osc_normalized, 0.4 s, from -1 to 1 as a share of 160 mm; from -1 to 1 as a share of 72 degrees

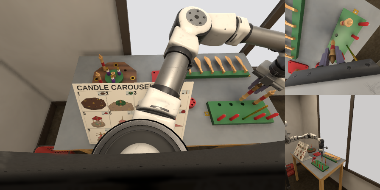R 540 -499 153, 1 -1 -100, -81 -59 -1, 19. Base. Head -2 60. Camera 237 -3 653, 50 -2 -87, -3 -100 0

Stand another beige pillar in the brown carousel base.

[0.239, 0.626, 0.081, 0.004, -0.002, 0.000, 1.00, 0.000, 0.000, 0.000, 0.000, 0.000]
